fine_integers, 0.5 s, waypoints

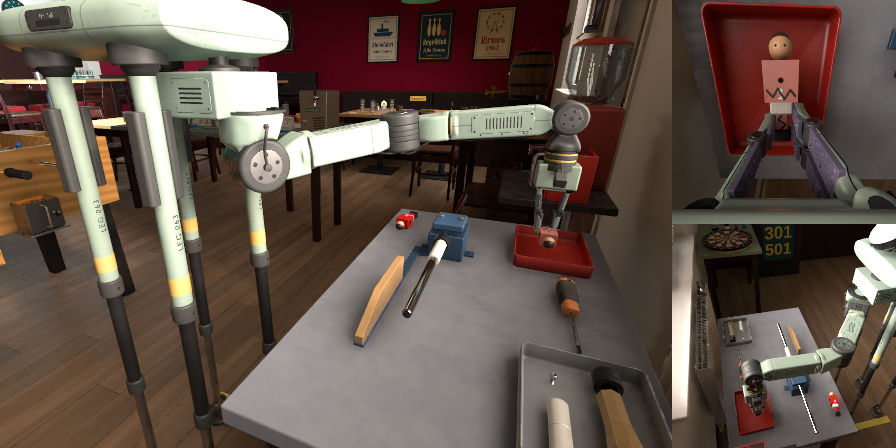R 805 322 845, -1 -1 -100, -100 -1 1, 19. Base. Camera 700 -639 1177, -39 85 -36, 91 41 -1
80468,32181,84548,22218,-22016,-12,1942,0,0,0

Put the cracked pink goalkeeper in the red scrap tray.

80730,32113,80978,22177,-22192,8,4263,1,4,0
